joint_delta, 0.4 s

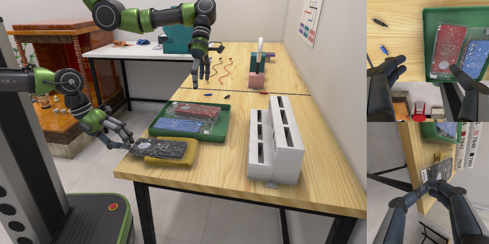R joints -38 -28 104 -14 -66 56, 372 -142 824, 81 -20 -55, 53 -13 84, 0, tips 0 -8 145, 12 8 146, -12 8 146. L joints -3 26 71 40 -105 81, 599 123 924, 0 0 -100, -34 -94 0, 87, tips 0 53 145, 12 -52 147, -12 -52 147. Torso joints 730. Base. Camera 567 -723 1203, -4 88 -47, 100 2 -4

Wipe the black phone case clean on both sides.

R405522490500456591501t500528481i500475486m500475486 L500502496500501499501t500500500i500500500m500500500 B500500500
